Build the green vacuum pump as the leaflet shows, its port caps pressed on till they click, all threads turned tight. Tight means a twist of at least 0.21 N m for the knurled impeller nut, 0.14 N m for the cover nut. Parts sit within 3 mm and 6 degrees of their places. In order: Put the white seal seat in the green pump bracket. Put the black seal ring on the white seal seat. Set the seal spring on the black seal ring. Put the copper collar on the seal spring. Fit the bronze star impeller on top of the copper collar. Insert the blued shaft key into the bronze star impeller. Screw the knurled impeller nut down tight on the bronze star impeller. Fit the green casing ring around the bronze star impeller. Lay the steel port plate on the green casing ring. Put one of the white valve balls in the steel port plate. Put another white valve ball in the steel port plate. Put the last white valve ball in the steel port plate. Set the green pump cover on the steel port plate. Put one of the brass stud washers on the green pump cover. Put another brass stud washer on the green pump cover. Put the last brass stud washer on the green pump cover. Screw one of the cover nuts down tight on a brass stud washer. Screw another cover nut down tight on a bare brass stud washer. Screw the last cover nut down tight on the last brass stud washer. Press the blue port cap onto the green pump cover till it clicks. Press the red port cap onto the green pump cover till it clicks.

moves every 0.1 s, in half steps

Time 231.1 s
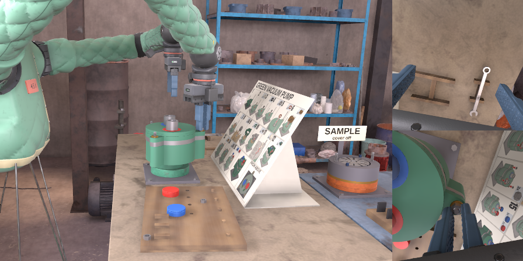C513 R508567536500600500579500561012e455459433 L481552610500600500482500598110e436510727

hold
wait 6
R498498501500500500510
R498498501500500500505
hold
hold
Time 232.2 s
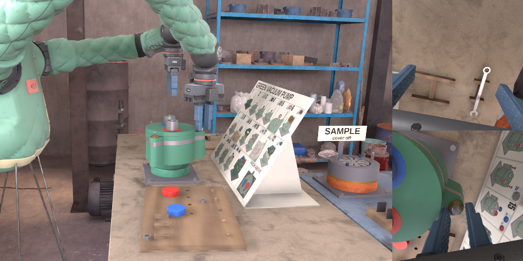C513 R508567536500600500580500561017e455458433 L481552610500600500482500598110e436510727

hold
hold
R498496499500488500500
R502496499499446498500
R504496501499406498500e521538492
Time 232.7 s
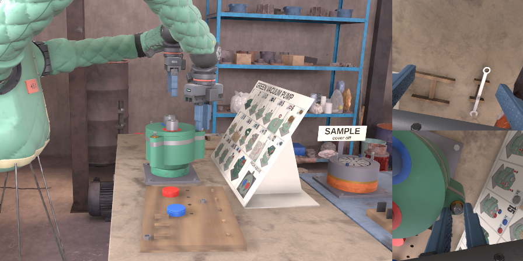C513 R508567536500600500570500572017e455460432 L481552610500600500482500598110e436510727

R503498503498386501500
R501500504498382501500e524548491
R498498507500382500500
R498496507500382500500
R496496507500380500500e520538496
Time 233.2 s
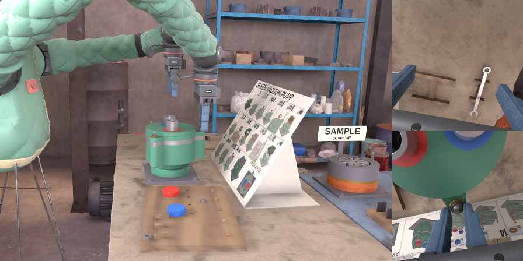C513 R509567537500600500474500597017e458469429 L481552610500600500482500598110e436510727

R493498506500382500500
R493498504500380500500
R493496504500396500483e514530498
R495498504500438500500
R496498501500476500500
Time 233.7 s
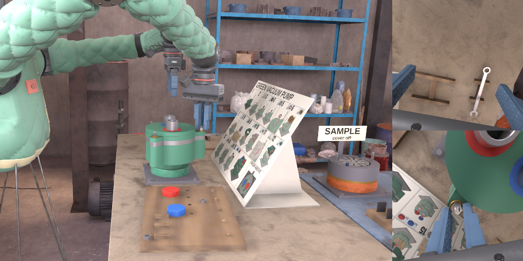C513 R508567538500600500409500541012e460475426 L481552610500600500482500598110e436510727

hold
R500498500500506500500
R500498500500524500500
R502498499500542500500
R501498498500550500500e507496510
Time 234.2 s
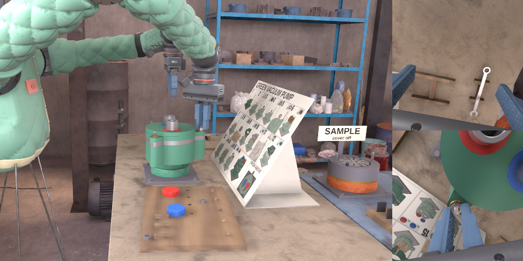C513 R508567538500600500415500552012e460474427 L481552610500600500482500598110e436510727

R501498498499550498500
R501498498499550498500
R501498498500548500500
R501498498500550500500e507498510
R501498498499550498500
